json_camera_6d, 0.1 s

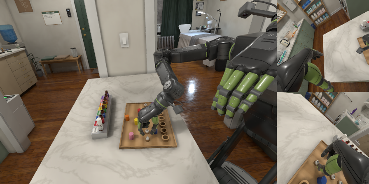R 39 176 625, 2 88 47, -99 9 -13, 13, tips 15 27 125, 16 66 125, 6 44 75, -10 40 66, -21 39 59. L 217 15 314, 7 88 48, 91 -25 33, 96, tips 15 12 123, 21 -106 124, 4 -106 125, -13 -107 122, -28 -104 102. Base. Camera 511, -6 -88 -48
{"right": {"position": [0.039, 0.176, 0.625], "rotation": [0.157, 0.460, -0.874, -0.987, 0.088, -0.131], "gripper": 0.013, "thumb": [0.015, 0.027, 0.125], "index": [0.016, 0.066, 0.125], "middle": [0.006, 0.044, 0.075], "ring": [-0.010, 0.040, 0.066], "little": [-0.021, 0.039, 0.059]}, "left": {"position": [0.217, 0.015, 0.314], "rotation": [-0.409, -0.412, 0.814, 0.910, -0.249, 0.332], "gripper": 0.096, "thumb": [0.015, 0.012, 0.123], "index": [0.021, -0.106, 0.124], "middle": [0.004, -0.106, 0.125], "ring": [-0.013, -0.107, 0.122], "little": [-0.028, -0.104, 0.102]}, "base": [0.000, 0.000, 0.000]}

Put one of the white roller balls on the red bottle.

{"right": {"position": [0.039, 0.178, 0.627], "rotation": [0.157, 0.460, -0.874, -0.987, 0.088, -0.131], "gripper": 0.013, "thumb": [0.015, 0.027, 0.125], "index": [0.015, 0.066, 0.126], "middle": [0.006, 0.044, 0.075], "ring": [-0.010, 0.040, 0.066], "little": [-0.021, 0.039, 0.059]}, "left": {"position": [0.217, 0.015, 0.313], "rotation": [-0.409, -0.411, 0.814, 0.910, -0.249, 0.332], "gripper": 0.096, "thumb": [0.015, 0.012, 0.123], "index": [0.021, -0.106, 0.124], "middle": [0.004, -0.106, 0.125], "ring": [-0.013, -0.107, 0.122], "little": [-0.028, -0.104, 0.102]}, "base": [0.000, 0.000, 0.000]}
